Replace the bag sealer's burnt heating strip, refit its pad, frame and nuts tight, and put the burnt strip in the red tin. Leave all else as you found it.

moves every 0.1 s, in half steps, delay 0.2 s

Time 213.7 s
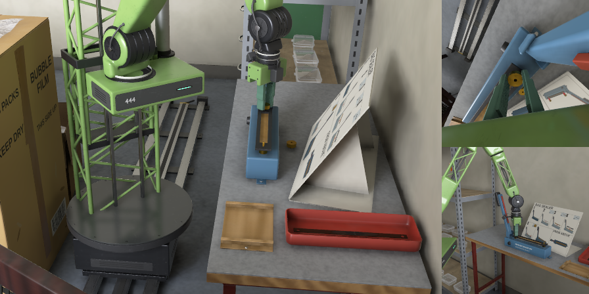C528 R537673631500600500574500567025e495508668

hold
R500500500500488500500
R500500500500458500500
R500500500500432500500
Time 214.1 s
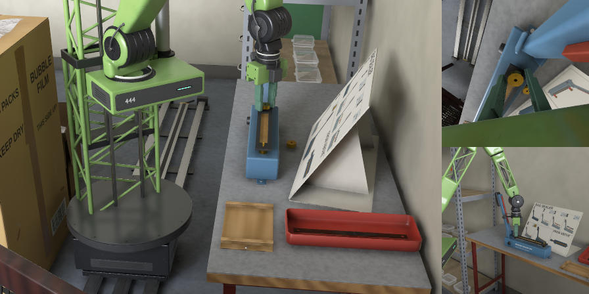C528 R537673631500600500577500564036e495508668

R500500500500420500500
R500500500500418500500
R500500500500420500500
R500500500500420500500
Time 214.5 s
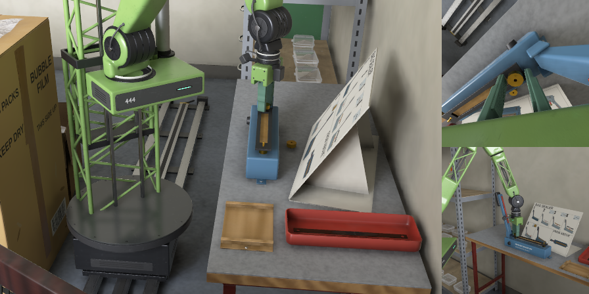C528 R537673631500600500539500592036e495508668

R500500500500418500500
R500500500500418500500
R500500500500418500500
R500500500500420500500
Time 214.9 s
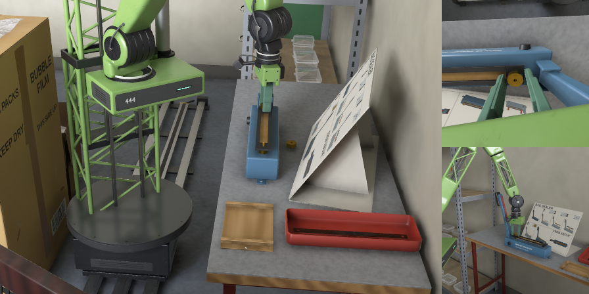C528 R537673631500600500478500598036e495508667

R500500500500420500500
R500500500500418500500
R500500500500418500500
R500500500500420500500
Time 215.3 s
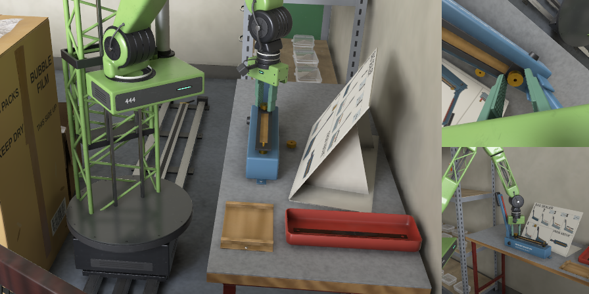C528 R537673631500600500426500567036e495508667

R500500500500420500500
R500500500500420500500
R500500500500418500500
R500500500500418500500
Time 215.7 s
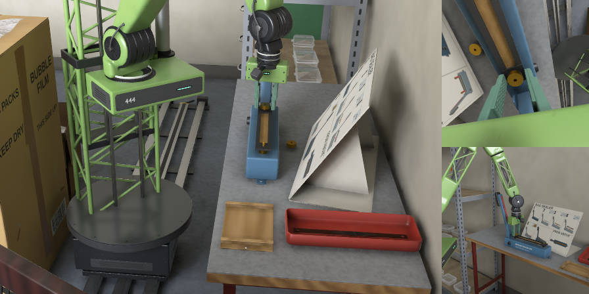C528 R537673631500600500401500512036e495508667

R500500500500422500500
R500500500500432500500
R500500500500448500500
R500500500501474498500
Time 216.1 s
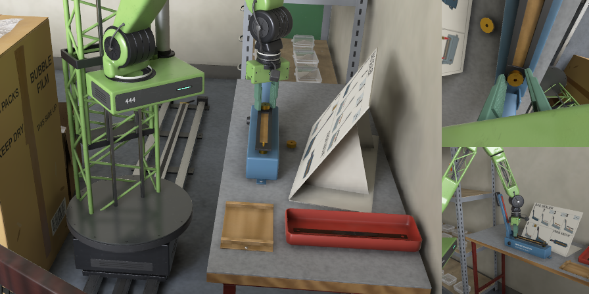C528 R537673631500600500414500449036e496508668

hold
R500500500500500500500
R500500500500500500479
R500500500500500500500
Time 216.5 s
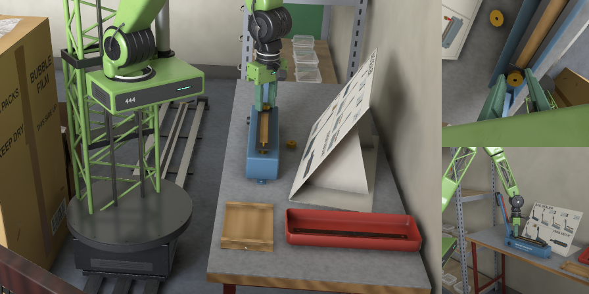C528 R537673631500600500421500439036e495508667

hold
hold
hold
hold
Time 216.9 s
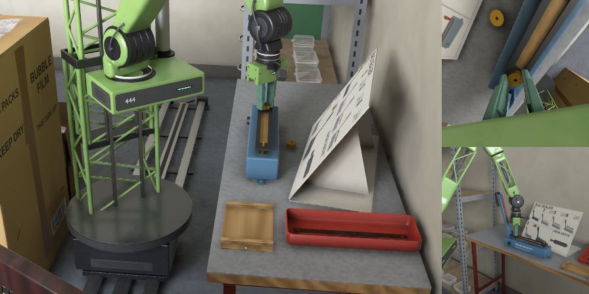C528 R537673631500600500421500439025e495508667

hold
hold
R500500500500534500500
R500500500500568500500
R500500500500580500500
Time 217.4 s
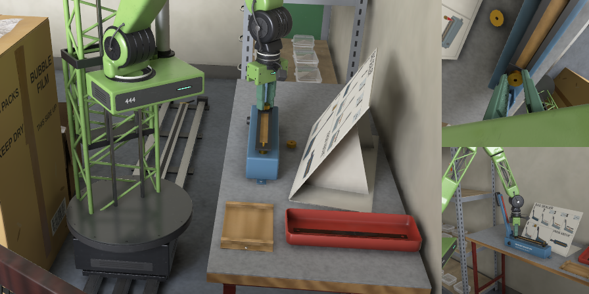C528 R537673631500600500415500447025e495508667

R500500500500582500500
R500500500500582500500
R500500500499582502500
R500500500499582502500
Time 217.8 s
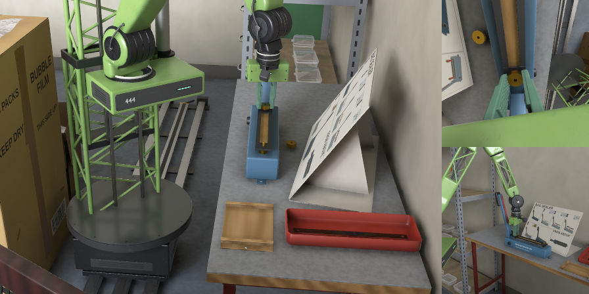C528 R537673631500600500400500498025e495508667

R500500500500580500500
R500500500500580500500
R500500500500582500500
R500500500500582500500
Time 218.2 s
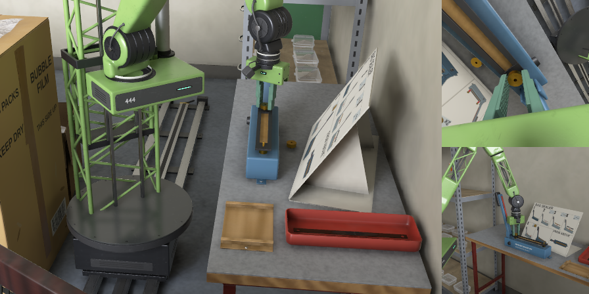C528 R537673631500600500417500556025e495508667

R500500500500582500500
R500500500500580500500
R500500500500580500500
R500500500500582500500
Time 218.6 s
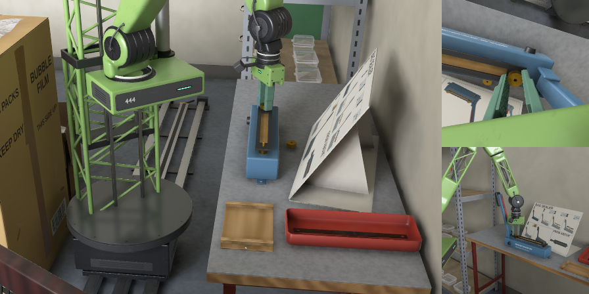C528 R537673631500600500466500594025e495508667

R500500500500582500500
R500500500500582500500
R500500500500580500500
R500500500500578500500
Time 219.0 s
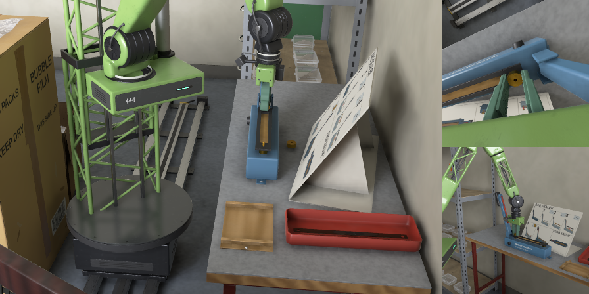C528 R537673631500600500534500594025e495508667

R500500500500572500500
R500500500500558500511
R500500500500532500500
hold
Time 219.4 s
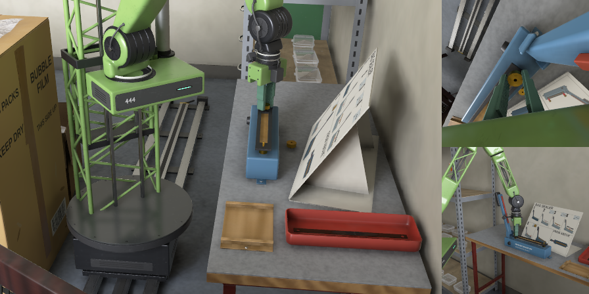C528 R537673631500600500574500568025e496508667

hold
R500500500500492500500
R500500500500462500500
R500500500500432500500
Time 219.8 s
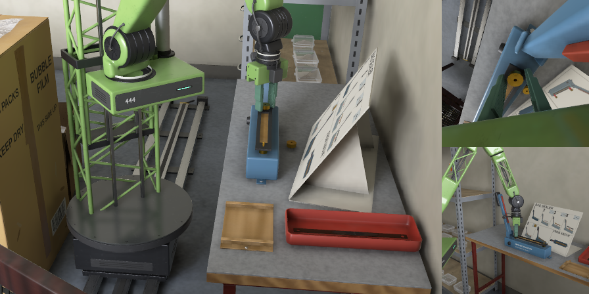C528 R537673631500600500579500562036e496508667

R500500500500420500500
R500500500500420500500
R500500500500420500500
R500500500500418500500
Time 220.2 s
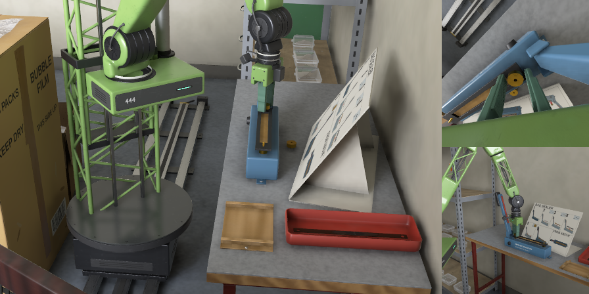C528 R537673631500600500540500592036e495508667

R500500500500418500500
R500500500500418500500
R500500500500420500500
R500500500500420500500
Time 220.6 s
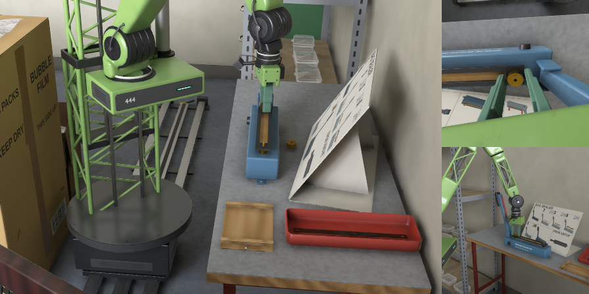C528 R537673631500600500480500598036e495508667

R500500500500418500500
R500500500500418500500
R500500500500420500500
R500500500500420500500
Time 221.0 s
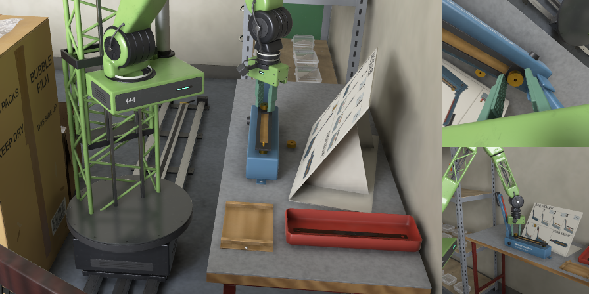C528 R537673631500600500427500568036e495508667

R500500500500418500500
R500500500500418500500
R500500500500420500500
R500500500500420500500
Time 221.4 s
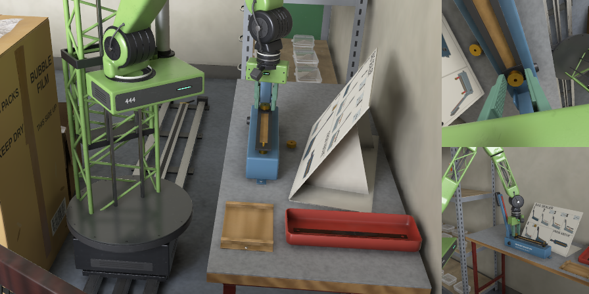C528 R537673631500600500400500505036e496508667

R500500500500422500500
R500500500500430500500
R500500500500444500500
R500500500500470500500
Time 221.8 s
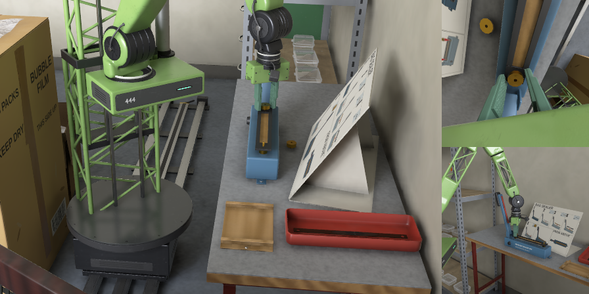C528 R537673631500600500411500455036e496508667

hold
hold
R500500500500500500479
hold
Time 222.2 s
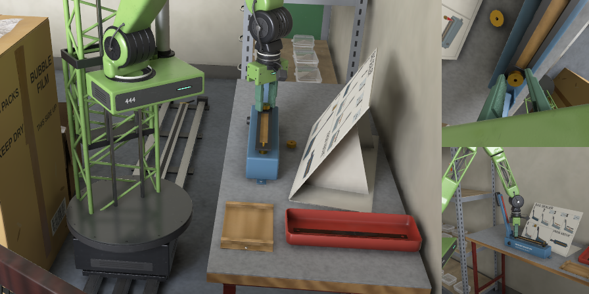C528 R537673631500600500421500439036e496508667

hold
hold
hold
hold
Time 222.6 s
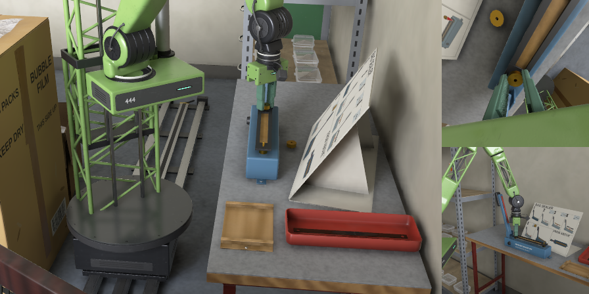C528 R537673631500600500421500438025e496508667

R500500500500512500500
R500500500500542500500
R500500500500568500500
R500500500500580500500
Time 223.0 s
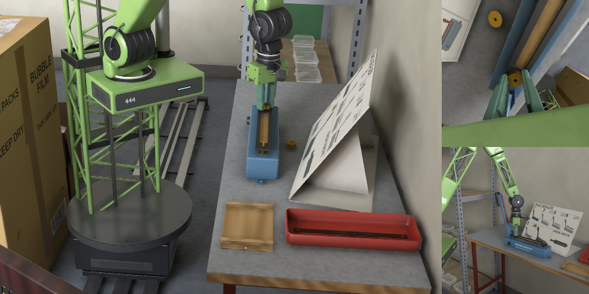C528 R537673631500600500417500445025e496508667

R500500500500582500500
R500500500500582500500
R500500500500582500500
R500500500500580500500
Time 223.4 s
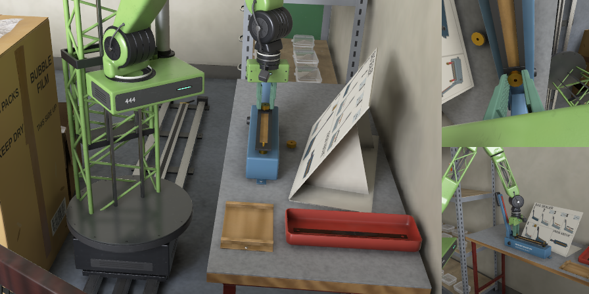C528 R537673631500600500400500501025e496508667

R500500500500580500500
R500500500500582500500
R500500500500582500500
R500500500500580500500
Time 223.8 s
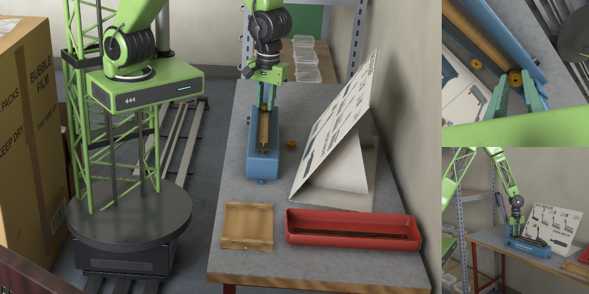C528 R537673631500600500419500559025e496508667

R500500500500580500500
R500500500500582500500
R500500500500582500500
R500500500500580500500
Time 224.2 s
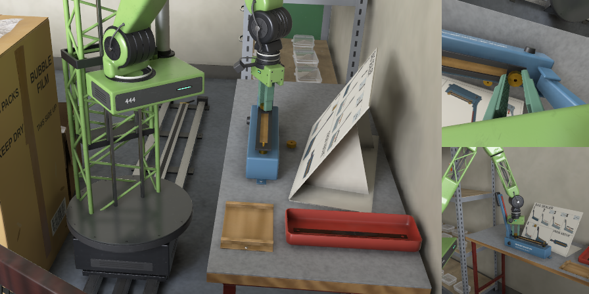C528 R537673631500600500468500595025e495508667

R500500500500580500500
R500500500500582500500
R500500500500582500500
R500500500502578501500
